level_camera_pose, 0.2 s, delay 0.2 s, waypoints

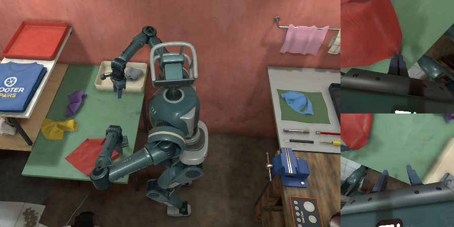R -325 1264 1136, -18 98 -9, -52 -1 85, 50. L -303 1444 846, 0 100 -1, 97 0 25, 2. Base. Camera 2274, -1 79 61, 100 1 0
R419816534482598491448499585050 L424861462500600499597500525002 B500500500

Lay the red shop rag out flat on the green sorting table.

L425862462500600499587500550000 B499500500
